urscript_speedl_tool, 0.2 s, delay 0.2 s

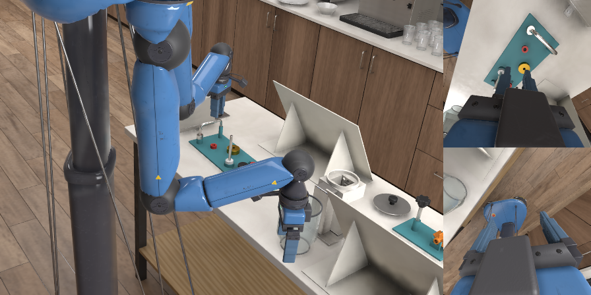R 215 874 1086, 0 100 0, 2 0 -100, 94. L 41 893 1839, -1 100 0, 49 0 87, 28. Base. Camera 1067, 3 49 87, 100 -6 0

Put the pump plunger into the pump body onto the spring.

speedl(in_tool([0.000, 0.000, 0.000, 0.00, 0.00, 0.00]), a=5) # right
rq_move(0) # right
speedl(in_tool([-0.156, -0.107, 0.018, -0.02, -0.03, -0.27]), a=5) # left
rq_move(179) # left
set_base([0.000, 0.000, 0.00])
